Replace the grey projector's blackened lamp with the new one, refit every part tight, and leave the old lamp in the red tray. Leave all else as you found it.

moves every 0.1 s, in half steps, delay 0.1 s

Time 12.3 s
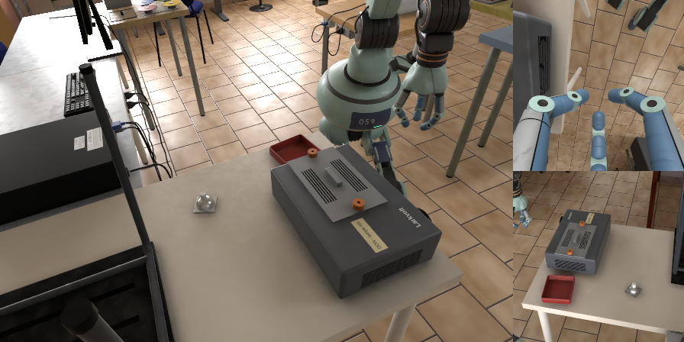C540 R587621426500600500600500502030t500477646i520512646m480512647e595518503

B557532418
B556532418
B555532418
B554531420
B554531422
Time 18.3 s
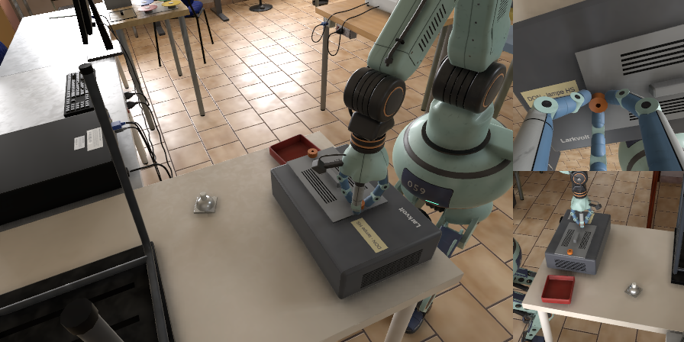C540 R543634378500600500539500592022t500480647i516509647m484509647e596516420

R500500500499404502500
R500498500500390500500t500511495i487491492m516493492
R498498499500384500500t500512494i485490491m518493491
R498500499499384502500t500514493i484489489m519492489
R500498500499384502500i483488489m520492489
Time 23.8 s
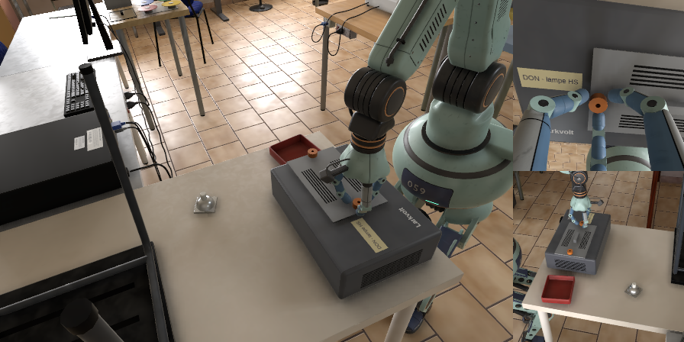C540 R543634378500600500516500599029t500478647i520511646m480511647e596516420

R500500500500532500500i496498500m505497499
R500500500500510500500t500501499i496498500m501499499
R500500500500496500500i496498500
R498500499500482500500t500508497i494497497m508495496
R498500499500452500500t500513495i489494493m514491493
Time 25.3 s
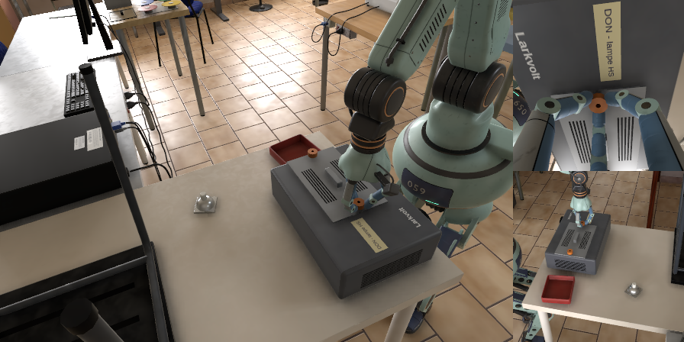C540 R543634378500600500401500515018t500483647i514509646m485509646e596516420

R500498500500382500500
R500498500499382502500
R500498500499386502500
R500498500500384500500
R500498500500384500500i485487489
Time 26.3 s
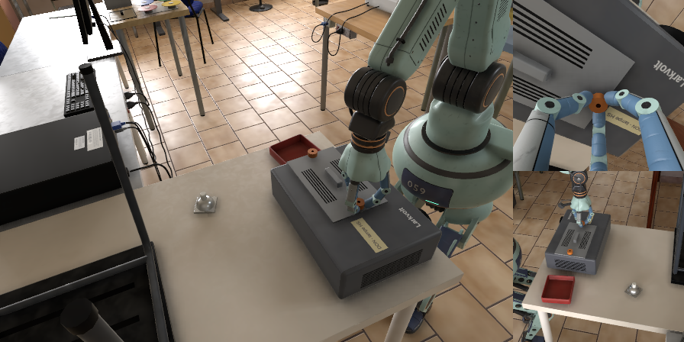C540 R543634378500600500548500412018t500483647i514509646m486509646e596516420

R500498500499386502500
R500498500500390500500
R500498500500400500500
R500498500499420502500
R500498500499444502500
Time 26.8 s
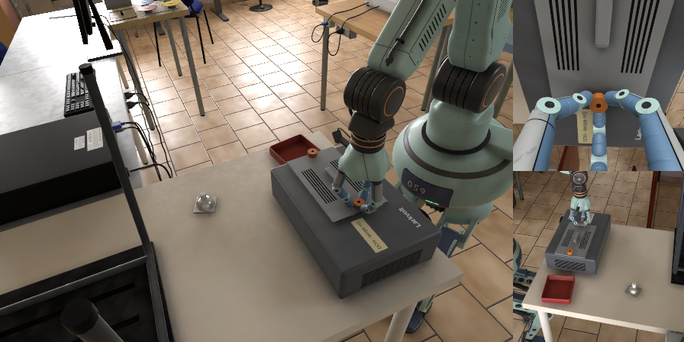C540 R543634378500600500600500498018t500483647i514509646m486510646e596516420

R500498500500470500500t500514493i487488491m515489491
R500500500500490500500t500511495i490489493m512491493
hold
hold
R500500500500506500500t500506498i494495497m507495497
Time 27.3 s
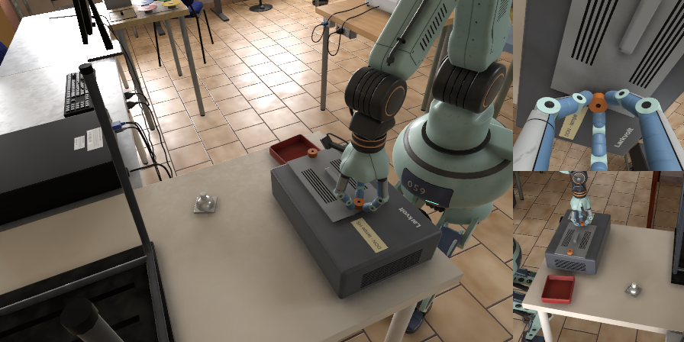C540 R543634378500600500597500525018t500483647i515509646m485509646e596516420

R498498499500518500500t500501500i499500500m501500500
R498500499501542498500t500498500i502501500m498501500
R500500500501566498500t500496500i503502500m496502500
R500500500500590500500t500496499i503502499m496501499
R500500500500606500500
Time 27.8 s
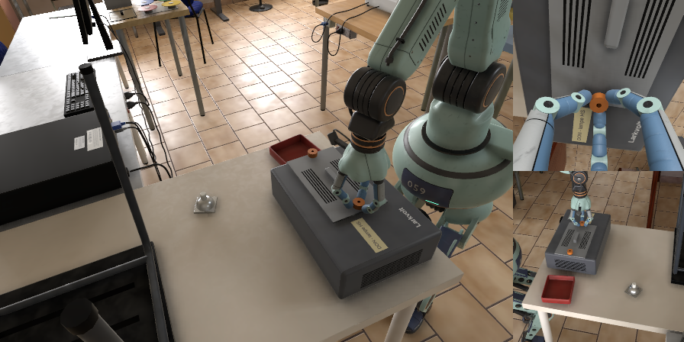C540 R543634378500600500600500494023t500480647i517510646m484511647e596516420

R500500500501614498500t500498500i501501500
R500500500501618498500m499500500
R500500500500618500500t500499500
R500500500500616500500i501500501
R500500500500614500500
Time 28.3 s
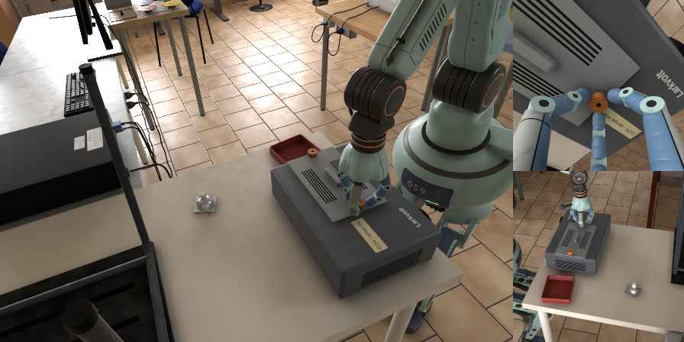C540 R543634378500600500542500409029t500477647i519511646m481512646e596516420

R500500500501614498500
R500500500499618497500
R499500502500618500500
R499500502500616500500
R500500500500616500500
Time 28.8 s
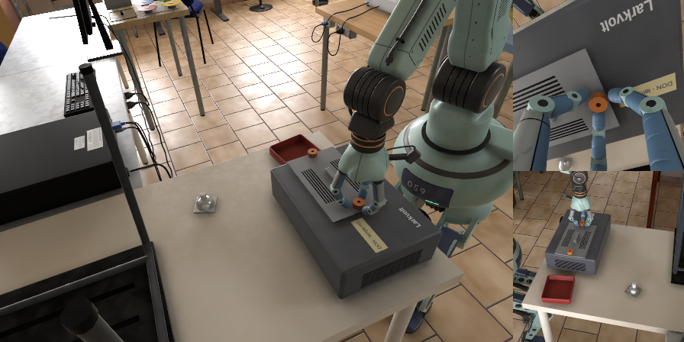C540 R543634378500600500438500421030t500477647i520511647m481512646e596516420

R500500500500616500500
R500500500500618500500
R500500500498618499500
R500500500498616499500
R500500500501616498500
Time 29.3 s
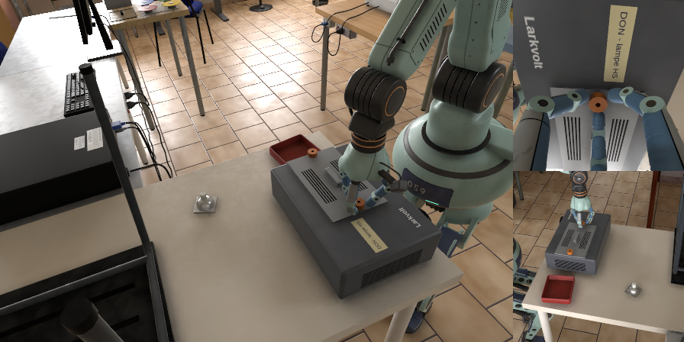C540 R543634378500600500402500520030t500477647i520511647m481512646e596516420

R500500500501616498500
R500500500500616500500
R500500500500616500500
R500500500500614500500
R500500500500608500500t500505500i495497499m503497500
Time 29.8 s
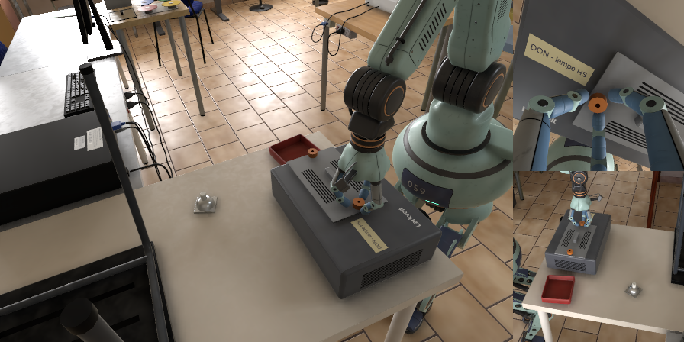C540 R543634378500600500475500597030t500477647i520511647m481512646e596516420

R500500500500584500500
R500500500500558500500t500505500i495497500m504497500
R500500500500532500500t500505500i496498500m504498500
Rt500501500i499500500m501500500
R500500500500496500500t500506497i492496496m508495496
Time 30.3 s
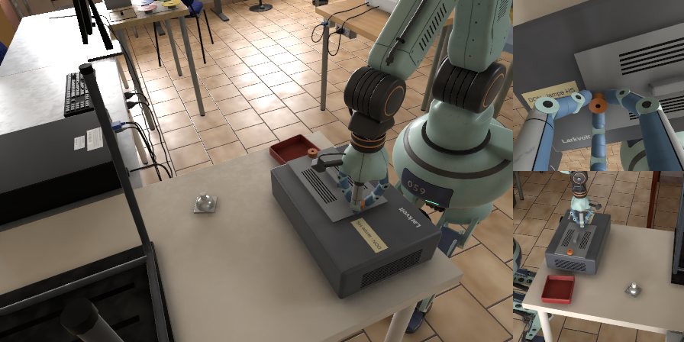C540 R543634378500600500542500591021t500482647i516509647m483510647e596516420

R500500500500482500500t500512494i485492491m515491491
R500500500500452500500t500515492i481490488m518488488
R500500500500424500500m518489489
R502498501500404500500
R502498501500390500500i483491490
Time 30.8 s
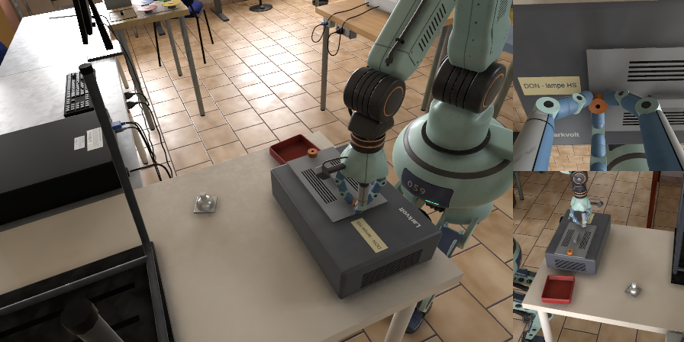C540 R543634378500600500510500600018t500483646i514508645m484508646e596516420

R502498501500384500500
R502498501499382502500
R502498501499382502500
R501498503500384500500
R501498503500384500500
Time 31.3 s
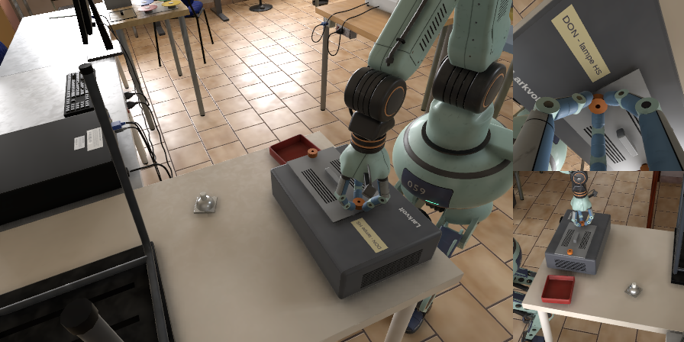C540 R543634378500600500423500564018t500483646i514508646m484508646e596516420

R501498503500384500500
R499498502499384502500
R499498502499386502500
R499498502502384501500
R499498502502384501500
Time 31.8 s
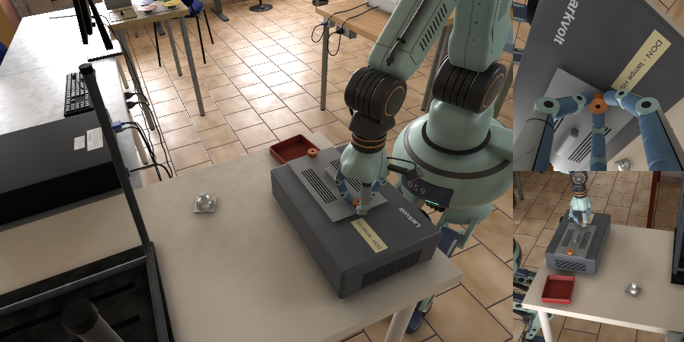C540 R543634378500600500413500450018t500483646i514508646m484509646e596516420

R497498501499384502500
R497498501499384502500
R497498501500384500500
R498498499500384500500
R498498499499386502500
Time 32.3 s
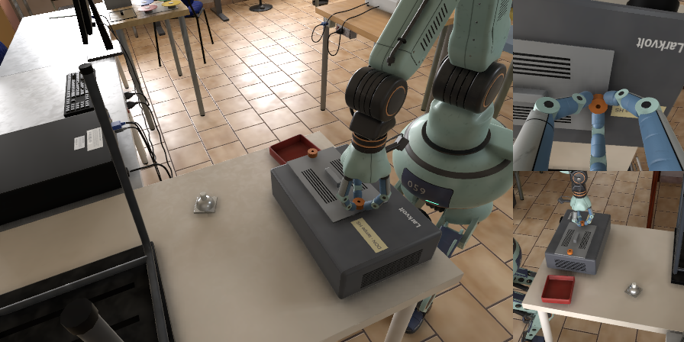C540 R543634378500600500506500400018t500484646i514508646m484509646e596516420

R498498499499384502500
R498498499500384500500
R498498499500384500500
R499498497499390502500
R499498497499400502500
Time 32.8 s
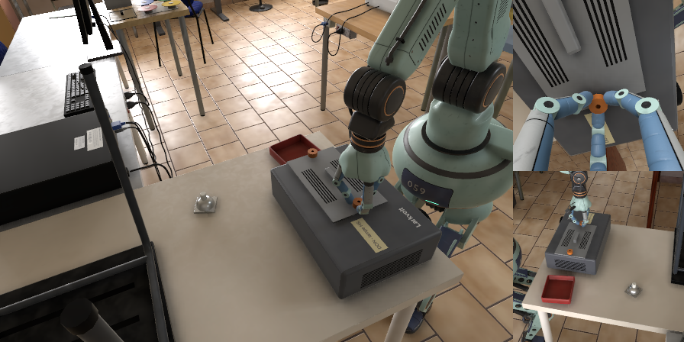C540 R543634378501600500592500460018t500483646i514508646m484509646e596516420

R499498497500420500500
R501498498500442500500
R501498498500468500500
hold
hold
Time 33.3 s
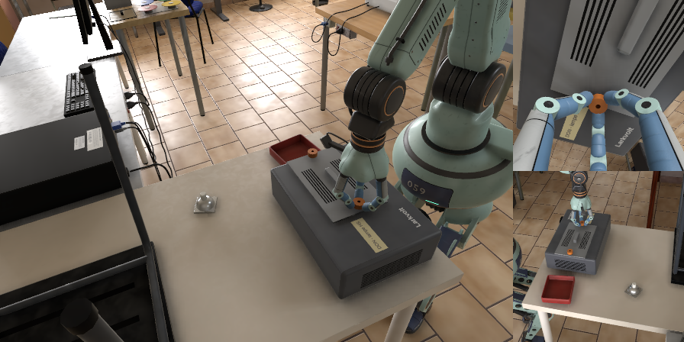C540 R543634378500600500597500524018t500483646i514508646m484509646e596516420

R501498498500508500500t500510495i487493493m514493493
R501498498500518500500t500503499i495497498m505497498
R501500498500542500500t500499500i501501500m499500500
R501500498500568500500t500497500i502502500m497501500
R500500500500592500500t500497500i502502500m496501500
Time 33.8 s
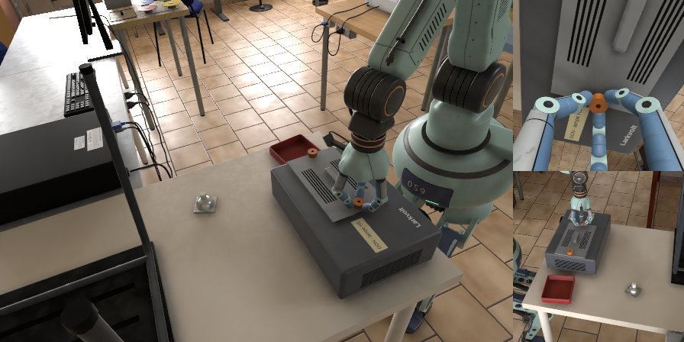C540 R543634378500600500600500509020t500482646i516508646m484510646e596516420

R500500500500608500500
R500500500500614500500m499500500
R500500500500616500500t500499500i501501500
R500500500498616499500t500498500i501501500
R500500500498616499500i501501500m499500500
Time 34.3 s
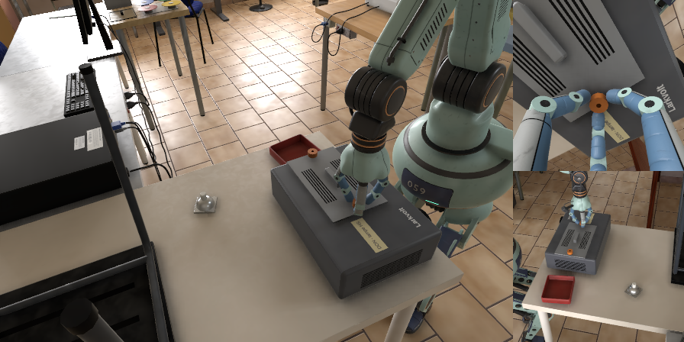C540 R543634378500600500562500421026t500479646i518510646m481511646e596516420

R500500500501616498500i501501500m499501500
R500500500501616498500t500499500i501501500
R500500500500616500500
R500500500500616500500
R500500500501616498500
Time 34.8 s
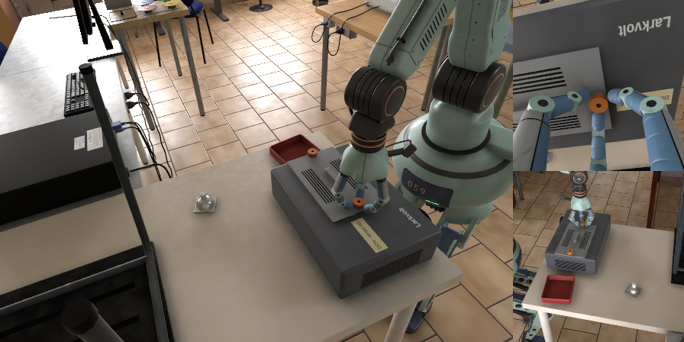C540 R543634378500600500467500406029t500477646i519511646m480511646e596516420

R500500500499616497500
R500500500500616500500
R500500500500616500500
R500500500500616500500
R500500500500616500500
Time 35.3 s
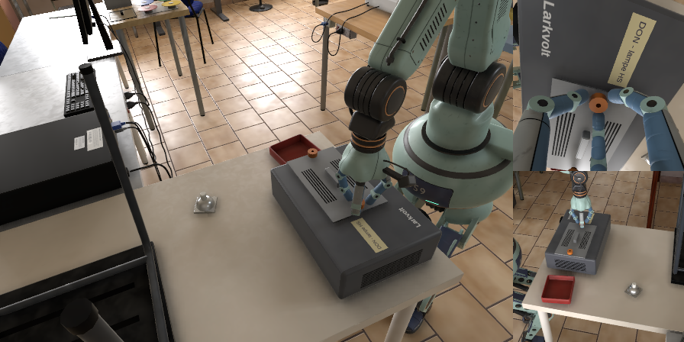C540 R543634378500600500400500498030t500477646i520512646m480511646e596516420

R500500500500616500500
R500500500500616500500
R500500500500616500500
R500500500498616499500
R500500500498614499500
